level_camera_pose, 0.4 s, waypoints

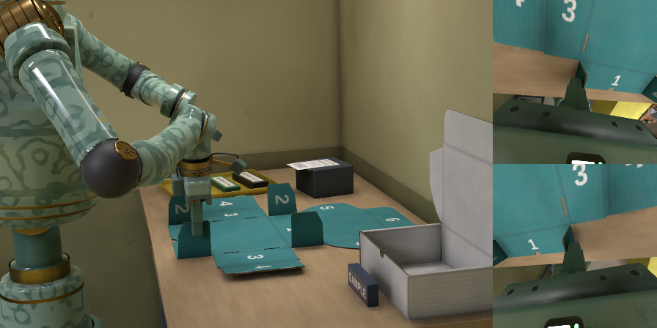R -118 461 1551, -4 99 16, 17 17 -97, 0. L -163 460 1818, 1 99 -16, 17 -16 -97, 0. Base. Camera 1377, -1 21 98, 100 5 0
R470615638496599516517517403000 L459615704501599484517484403000 B500500500

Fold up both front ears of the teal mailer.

R469621650499600501517501401000 L462621692499600500517500401000
